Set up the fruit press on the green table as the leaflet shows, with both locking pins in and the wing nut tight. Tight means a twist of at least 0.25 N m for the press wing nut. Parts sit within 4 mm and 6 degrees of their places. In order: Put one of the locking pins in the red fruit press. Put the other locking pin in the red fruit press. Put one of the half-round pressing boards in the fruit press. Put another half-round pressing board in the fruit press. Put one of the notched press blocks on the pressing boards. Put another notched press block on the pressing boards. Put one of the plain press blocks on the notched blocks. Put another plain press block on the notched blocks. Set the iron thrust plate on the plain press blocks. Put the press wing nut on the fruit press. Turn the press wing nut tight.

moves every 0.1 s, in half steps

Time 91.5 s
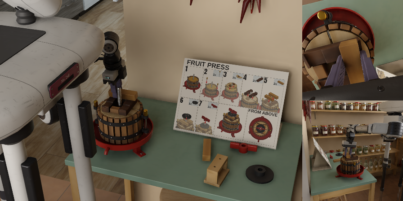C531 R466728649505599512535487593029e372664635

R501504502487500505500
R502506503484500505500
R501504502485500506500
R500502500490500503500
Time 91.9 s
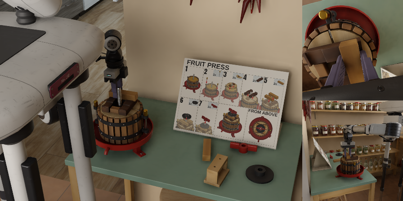C531 R466729649501600502536498593029e375665638

R500502500
hold
hold
R500502500498500501510
R500502500498500501507
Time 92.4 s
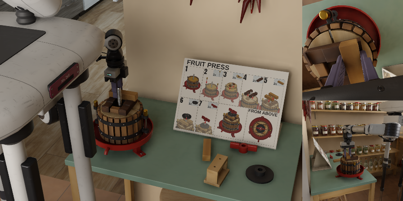C531 R466729649500600500536500593029e376665638

hold
hold
hold
hold
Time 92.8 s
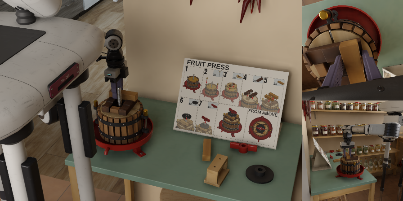C531 R466729649500600500536500593036e376665638

hold
hold
R500474500
R500448500
R502430499500504500500
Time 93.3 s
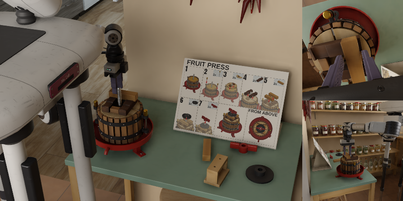C531 R466722649500600500536500593036e376663637

R510426494501510502520
R541432475502524503500
R576448455502540503500
R596482443503548505500
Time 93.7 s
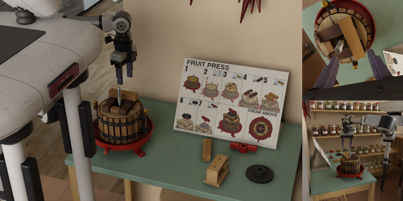C531 R477709642498600501555500583056e384656640

R603516439503550505500
R604540440505550504500
R603550443504550502500
R603556446504548502500
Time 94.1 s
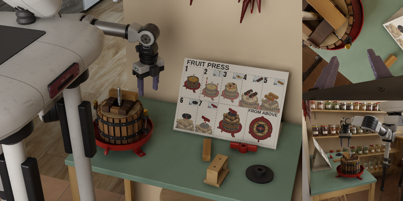C531 R498718630496600505581500558056e410657649

R601562451504548502500
R602566456505546501500
R603566458504544500500
R602568460504542500500
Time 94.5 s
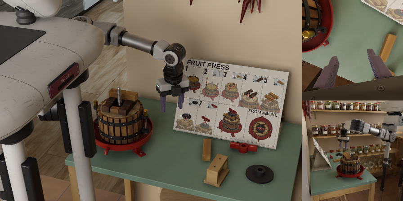C531 R520731620496599510596501528056e436663651

R602570465504540500500
R602574467504538500500
R598578469503536498500
R589582473505532497500
